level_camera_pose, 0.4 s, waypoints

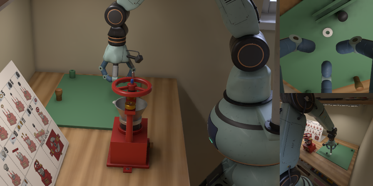R -57 606 1314, 1 100 0, -89 0 -46, 35, tips 0 -27 133, 21 13 132, -21 13 132. Base. Camera 692, 2 44 90, 100 -4 0
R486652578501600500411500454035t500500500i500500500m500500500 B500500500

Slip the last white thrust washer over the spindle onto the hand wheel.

R486654578501600500411501454038t500501500i502501501m498501501
